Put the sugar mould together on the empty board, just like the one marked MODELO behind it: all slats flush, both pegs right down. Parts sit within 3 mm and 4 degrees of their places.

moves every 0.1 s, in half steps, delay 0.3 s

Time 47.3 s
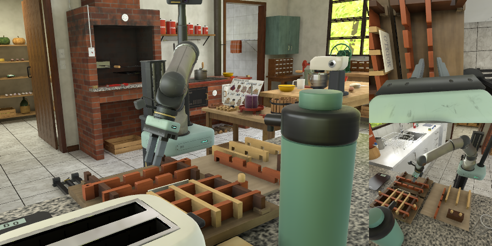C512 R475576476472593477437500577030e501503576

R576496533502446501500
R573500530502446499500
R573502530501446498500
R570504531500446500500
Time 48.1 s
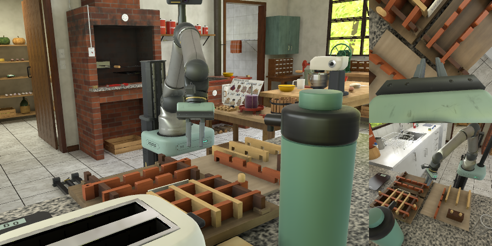C512 R507571490497594465400499508026e500485595

R578510535502446501500
R581518538502446501500
R579526538500450500500
R557528528501468498500
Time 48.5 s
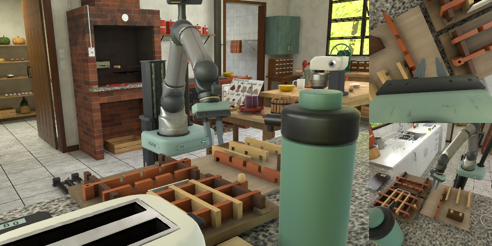C512 R523572498511594467406499467026e498482598

R531526515
R513520507
R505510503500500500500
R500504500
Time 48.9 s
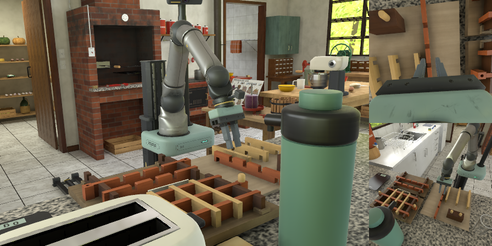C512 R538577505520594472420500441026e497483598

hold
hold
hold
R500500500
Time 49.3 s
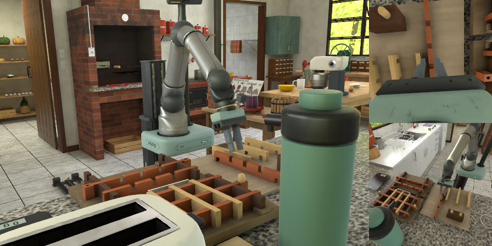C512 R539580505521594472420500440026e498483597

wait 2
R506524493
R510546486
R510548484
R507536489
R503524495
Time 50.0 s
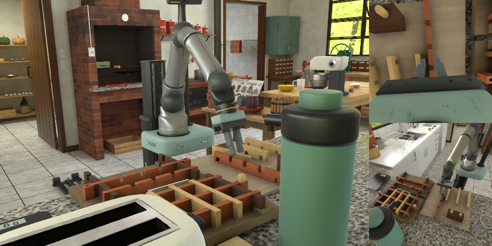C512 R539582505521594472420500441026e499484596

R503512497
R501504498
hold
R500500500500500500475
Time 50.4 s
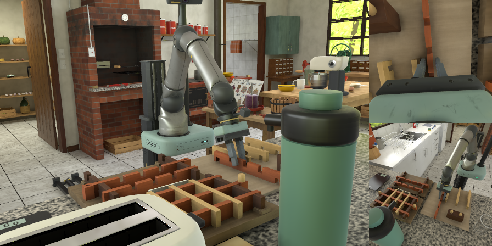C512 R541590502521594472420500441026e500488591

hold
hold
hold
hold
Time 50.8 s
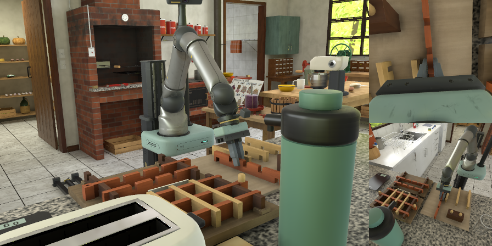C512 R541591502521594472420500440014e501489590

hold
R500476500
R496446499
R484414498500504500500
R465398493500510500500
R439410488500530500500
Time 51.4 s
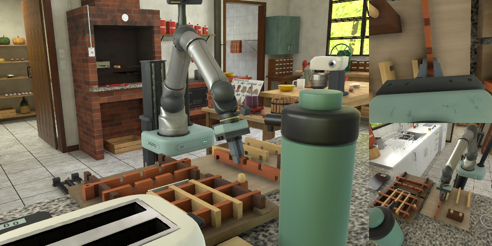C512 R541587502521594472420500441013e500488591

R417436484500548500500
R410462482500556500500
R408478482500558500500
R410490482500558500500
